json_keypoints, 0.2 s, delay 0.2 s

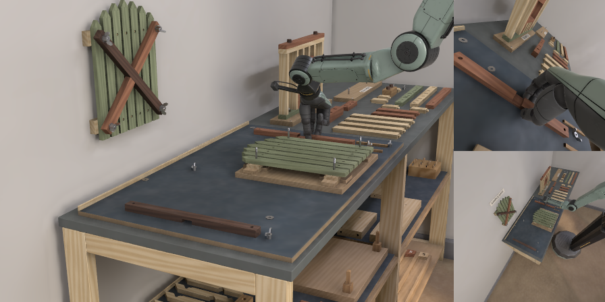R 589 -231 31, 0 0 -100, -5 -100 0, 19, tips 19 34 149, 31 73 150, 8 73 150, -13 49 74. Base. Camera -33 1626 580, 43 -86 -29, -90 -44 -2
{"arm": {"points": [589.2, -230.8, 151.0, 590.2, -211.0, 31.0, 588.3, -250.2, 31.0], "thumb": [19.4, 34.5, 148.8], "index": [31.0, 73.0, 149.7], "middle": [8.5, 72.7, 149.6], "ring": [-13.3, 48.6, 73.8]}, "base": [0.0, 0.0, 0.000]}

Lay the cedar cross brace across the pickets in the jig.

{"arm": {"points": [589.0, -228.8, 164.4, 589.5, -216.4, 44.5, 588.4, -240.9, 44.4], "thumb": [22.2, 60.8, 140.4], "index": [29.1, 62.2, 146.2], "middle": [7.5, 61.0, 144.7], "ring": [-13.3, 49.7, 70.4]}}
